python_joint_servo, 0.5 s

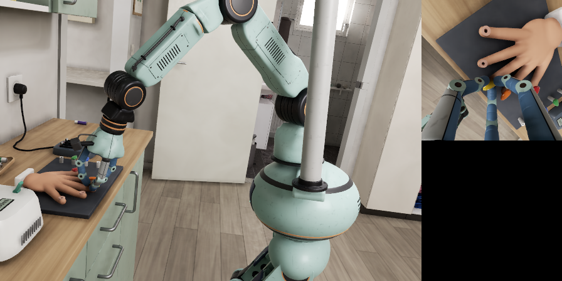R joints -46 37 96 -24 31 111, 419 401 37, 25 7 -97, 68 -72 12, 10, tips 0 -13 146, 11 6 145, -12 7 146. Torso joints 288. Camera -67 1116 431, 26 -92 -28, -94 -30 14
arm.servo_j([-0.800, 0.652, 1.672, -0.425, 0.540, 1.932])
arm.gripper.move(0.010)
arm.move_thumb(0.000, -0.013, 0.146)
arm.move_index(0.011, 0.006, 0.145)
arm.move_middle(-0.012, 0.007, 0.146)
torso.move(0.288)

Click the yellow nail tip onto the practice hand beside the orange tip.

arm.servo_j([-0.797, 0.655, 1.674, -0.423, 0.540, 1.928])
arm.gripper.move(0.000)
arm.move_thumb(0.000, 0.003, 0.136)
arm.move_index(-0.007, -0.004, 0.134)
arm.move_middle(0.007, -0.010, 0.132)
